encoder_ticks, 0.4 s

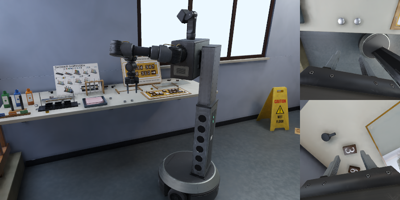R joints 88 64 -117 51 -66 17 51, 456 -700 59, 0 1 -100, -50 86 0, 63. L joints 100 35 -114 121 -70 -2 126, 440 240 122, 0 0 -100, -75 -67 0, 57. Torso joints 800. Base. Camera -543 1578 646, 49 -80 -34, -86 -52 -1
3045,2776,714,2628,1299,2247,2625,63,3184,2447,749,3426,1250,2022,3477,57,800,0,0,2048

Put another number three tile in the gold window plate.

3025,2771,717,2617,1314,2253,2628,63,3184,2446,749,3426,1250,2022,3477,57,800,0,0,2048
